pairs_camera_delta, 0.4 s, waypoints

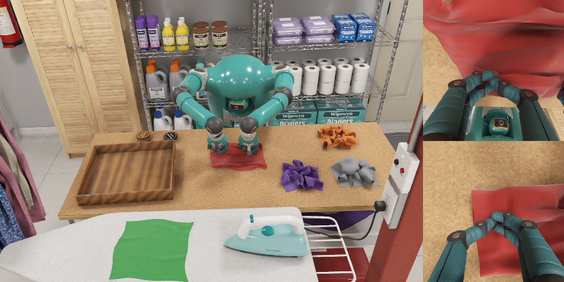R 35 44 1774, 9 46 88, 100 0 -10, 0, tips 0 -6 143, 12 5 144, -12 6 145. L 175 45 1762, 9 47 88, -100 1 10, 0, tips 0 2 141, 12 -7 145, -12 -2 143. Base. Camera 1102, -5 -81 -58

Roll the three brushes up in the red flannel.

R: position x=+0 y=+3 z=+4 thumb thumb_x=+0 thumb_y=+15 thumb_z=-8 index index_x=+0 index_y=-13 index_z=-6 middle middle_x=+0 middle_y=-12 middle_z=-6 | L: position x=+0 y=+3 z=+3 thumb thumb_x=+0 thumb_y=-14 thumb_z=-8 index index_x=+0 index_y=+14 index_z=-7 middle middle_x=+0 middle_y=+9 middle_z=-4 | base forward=+0 left=+0 turn_left=+0.0
